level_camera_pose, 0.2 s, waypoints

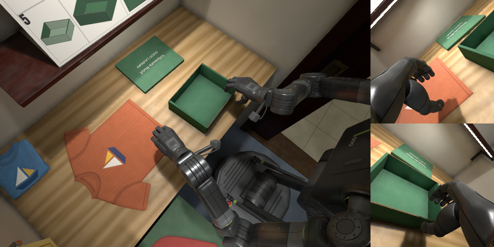R 237 725 402, -17 97 20, -63 -26 73, 52, tips 15 13 125, 21 80 126, 4 81 125, -12 81 121, -27 83 110. L -18 725 208, -16 97 21, 58 26 -77, 57, tips 15 -11 124, 21 -82 125, 4 -83 125, -12 -83 121, -28 -85 109. Base. Camera 857, 6 93 36, 100 -6 0
R559681350483597520437474573052t500500500i500500500m500500500r500500500l500500500 L495681302484597521558526423057t500500500i500500500m500500500r500500500l500500500 B500500500

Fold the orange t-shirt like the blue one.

R560681351483596520437474573051r500499500 L496681302484597520557526422057 B530537529
